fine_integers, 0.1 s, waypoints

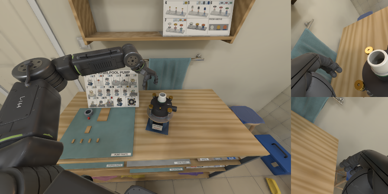R 419 -384 383, 0 0 -100, 100 0 0, 81, tips 13 -10 103, 18 89 104, 3 90 105, -11 90 102, -24 88 86. L 563 139 305, 0 0 -100, -83 56 0, 69, tips 13 2 104, 20 -80 106, 5 -80 105, -8 -34 55, -18 -32 50. Base. Head 18 42. Camera 133 25 616, 71 23 -67, 31 -95 0
41880,-38418,38281,-22184,-22209,0,8060,1253,-1035,10329,1775,8899,10427,330,8962,10528,-1055,8990,10218,-2366,8784,8576,56274,13882,30484,14789,-27698,54,6930,1251,171,10447,2033,-8040,10555,530,-7998,10505,-850,-3403,5529,-1796,-3238,4980,0,0,0,3131,7314

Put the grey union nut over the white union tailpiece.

41892,-38476,38255,-22196,-22217,4,8060,1252,-1034,10330,1776,8898,10428,330,8961,10529,-1056,8989,10218,-2366,8784,8577,57375,21637,29116,13752,-28236,5,6945,1257,152,10447,2030,-8022,10549,527,-8022,10504,-852,-3404,5546,-1749,-3250,4867,-1,18,8,3079,7335
